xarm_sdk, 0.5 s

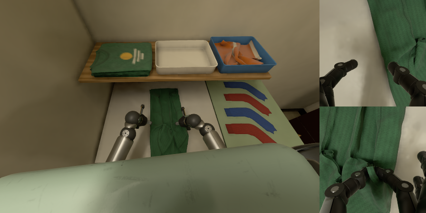R 432 -198 828, 38 9 -92, 22 -97 0, 0, tips 0 -11 146, 23 78 145, 0 7 148, -23 78 145. L 448 66 873, 34 -14 -93, -40 -92 0, 49, tips 0 34 145, 23 -100 131, 0 -33 146, -23 -99 133. Base. Head -6 59. Camera 121 -8 1596, 51 -6 -86, -11 -99 0
right.set_servo_cartesian([431.6, -197.9, 827.6, -180.0, -23.1, 13.0])
right.set_gripper_position(0)
right.move_thumb(0.0, -11.1, 145.8)
right.move_index(23.0, 77.7, 144.9)
right.move_middle(0.0, 6.6, 147.6)
right.move_ring(-23.0, 77.7, 145.4)
left.set_servo_cartesian([448.3, 66.1, 873.2, -179.8, -21.5, -23.6])
left.set_gripper_position(333)
left.move_thumb(0.0, 34.4, 144.6)
left.move_index(23.0, -100.4, 131.2)
left.move_middle(0.0, -32.7, 146.3)
left.move_ring(-23.0, -98.6, 132.7)
base.move(0.0, 0.0, 0.0)
head.move(-6.3, 58.8)

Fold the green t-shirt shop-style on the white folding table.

right.set_servo_cartesian([418.9, -211.9, 863.9, -178.2, -34.7, 11.6])
right.set_gripper_position(1)
right.move_thumb(0.0, 24.2, 122.3)
right.move_index(23.0, 77.8, 144.8)
right.move_middle(0.0, -41.5, 106.2)
right.move_ring(-23.0, 77.6, 145.5)
left.set_servo_cartesian([447.9, 66.0, 873.5, -179.8, -21.5, -23.6])
left.set_gripper_position(334)
left.move_thumb(0.0, 34.1, 144.7)
left.move_index(23.0, -103.3, 128.4)
left.move_middle(0.0, -32.5, 146.3)
left.move_ring(-23.0, -102.8, 128.6)
base.move(0.2, 0.0, 0.0)
